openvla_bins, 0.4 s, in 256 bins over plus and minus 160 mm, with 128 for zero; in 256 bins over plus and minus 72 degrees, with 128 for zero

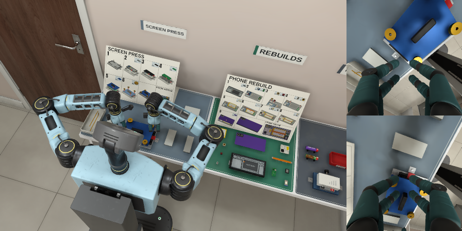R -97 57 1507, -4 54 84, 5 84 -54, 19, tips 18 -18 131, 19 18 131, -19 18 131, -19 -18 131. L -282 52 1503, -3 55 84, 48 74 -47, 19, tips 19 18 131, 19 -18 131, -19 -18 131, -19 18 131. Base. Camera 1399, 3 -54 -84

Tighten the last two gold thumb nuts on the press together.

135 142 119 131 81 56 44 128 128 128 128 128 128 128 128 128 128 128 128 120 113 137 131 81 57 45 128 128 128 128 128 128 128 128 128 128 128 128 128 128 128
